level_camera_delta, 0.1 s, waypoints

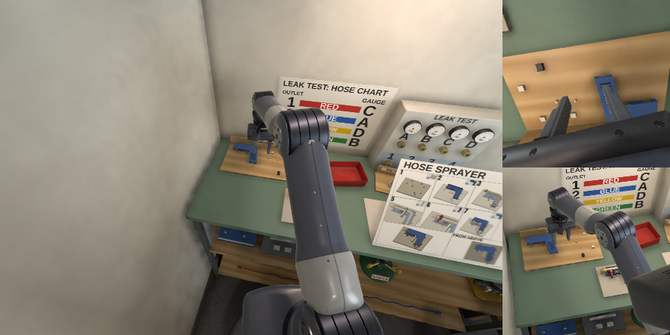R 42 615 653, 0 100 -1, -100 0 5, 50. Base. Camera 1527, 0 74 67, 100 0 0

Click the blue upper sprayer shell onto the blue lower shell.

R466534552501500500500 B500500500
